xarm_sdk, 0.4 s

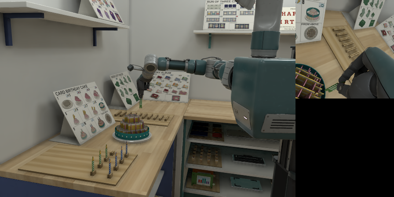R 419 -641 230, 3 -5 -100, 30 -95 6, 0, tips 15 39 124, 17 52 125, 7 44 69, -10 41 61, -21 40 55. Base. Camera 395 751 504, -1 -98 -20, -100 1 2
arm.set_servo_cartesian([418.6, -640.8, 230.2, 176.6, -0.4, 17.7])
arm.set_gripper_position(0)
arm.move_thumb(14.8, 39.1, 123.8)
arm.move_index(16.6, 52.4, 125.5)
arm.move_middle(6.7, 43.8, 68.8)
arm.move_ring(-10.1, 40.6, 61.1)
arm.move_little(-21.0, 39.6, 55.4)
base.move(0.0, 0.0, 0.0)

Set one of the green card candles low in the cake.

arm.set_servo_cartesian([417.0, -644.7, 177.9, 176.3, -0.3, 17.2])
arm.set_gripper_position(5)
arm.move_thumb(16.8, 43.1, 122.8)
arm.move_index(17.3, 48.3, 124.1)
arm.move_middle(6.7, 43.8, 68.7)
arm.move_ring(-10.2, 40.8, 61.5)
arm.move_little(-21.3, 39.5, 55.9)
base.move(-0.1, -0.2, 0.0)
